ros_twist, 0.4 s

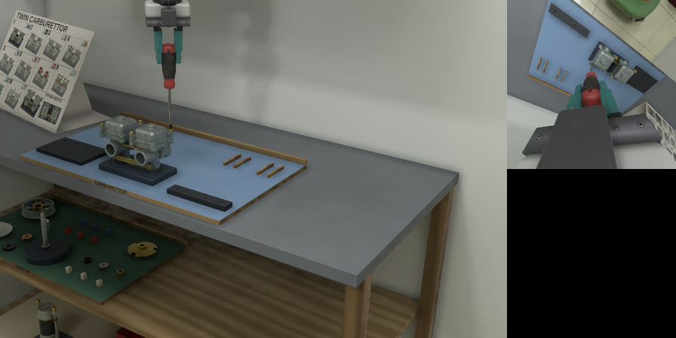R 653 -94 301, 0 0 -100, -66 75 0, 31. Base. Camera -581 -1080 705, 78 48 -39, 53 -85 2

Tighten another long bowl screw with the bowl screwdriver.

twist: {linear: {x: 0.001, y: 0.003, z: 0.000}, angular: {x: 0.01, y: -0.01, z: -2.14}}
gripper: {position: 0.022}
cmd_vel: {linear: {x: 0.000, y: 0.000}, angular: {z: 0.000}}
